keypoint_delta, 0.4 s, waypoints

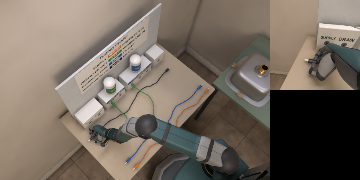R -236 1510 380, -51 81 -30, -51 0 86, 2, tips 18 33 107, 20 57 107, 6 43 71. Camera 2287, 1 91 42, 100 -1 0

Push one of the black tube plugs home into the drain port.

R503482503494495499500497492t501515491i501486491m501500495
